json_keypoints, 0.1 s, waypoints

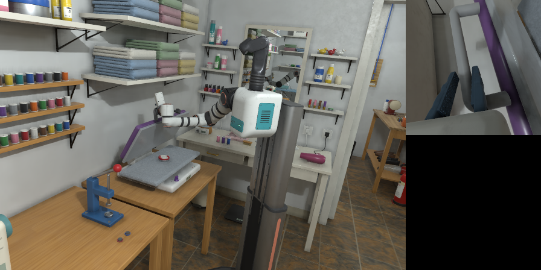R 337 -562 430, -2 -97 -25, -25 25 -94, 34. Camera 725 1042 810, -38 -88 -30, -93 37 9
{"arm": {"points": [339.6, -445.7, 459.6, 343.4, -568.5, 455.0, 329.8, -555.1, 404.3]}}

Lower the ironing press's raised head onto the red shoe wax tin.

{"arm": {"points": [339.3, -445.5, 459.4, 339.0, -564.3, 439.2, 333.8, -559.3, 420.4]}}
